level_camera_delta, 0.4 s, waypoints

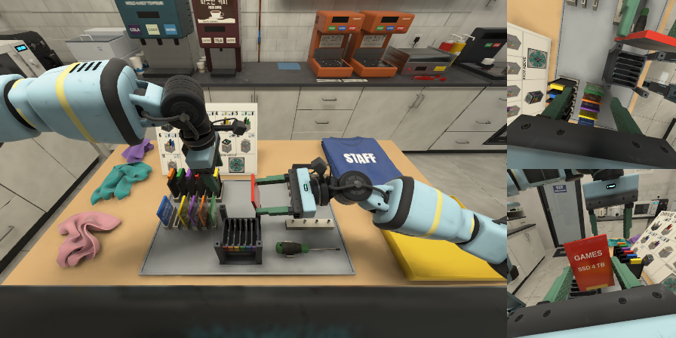R 18 360 255, -99 17 2, -1 -17 99, 69. L -98 346 314, 10 99 10, -1 10 -100, 72. Base. Head 0 46. Camera 587, 0 72 69, 100 0 0

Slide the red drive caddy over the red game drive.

R500499500500500500491 L406576608489499513486 B500500500 E501500
